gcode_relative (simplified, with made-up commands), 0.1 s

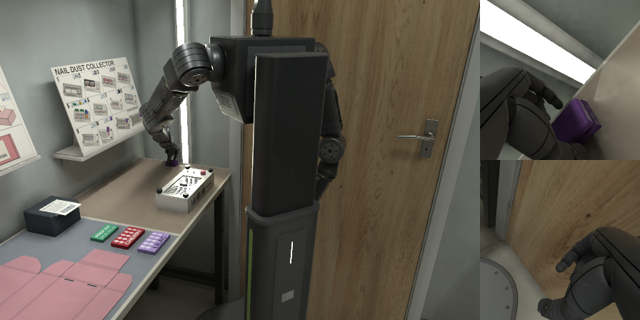R 124 -213 525, -13 22 -97, 89 -41 -22, 22, tips 12 15 104, 13 64 105, 5 37 62, -9 34 55, -18 33 49. L 642 102 784, 21 8 -97, -69 71 -9, 30, tips 13 -10 104, 13 -68 106, 6 -37 62, -8 -34 55, -18 -33 50. Base. Camera -882 588 1400, 81 -46 -36, -48 -88 2

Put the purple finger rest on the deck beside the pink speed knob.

T2 G91 G1 X0.0 Y0.0 Z0.0 A0.0 B0.1 C-0.3 S30.1
